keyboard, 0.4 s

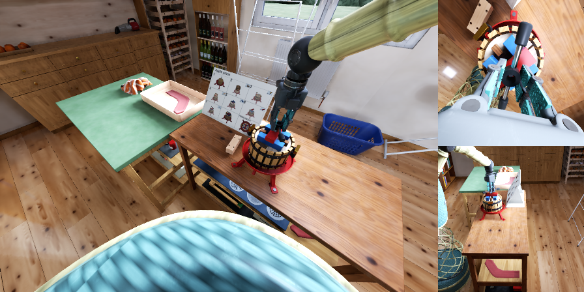R 229 358 439, -1 100 0, 99 1 -12, 29. Camera 1375, 0 74 67, 100 0 0

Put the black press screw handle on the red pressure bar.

> a1 f1 w1 e28 z16
